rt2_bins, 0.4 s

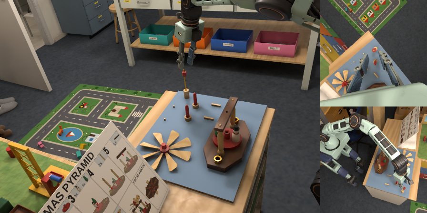R 737 -90 203, 23 -6 -97, -31 -95 -2, 37. Camera 165 797 788, 52 -61 -60, -82 -55 -14

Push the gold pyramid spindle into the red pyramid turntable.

0 136 121 121 127 127 136 186
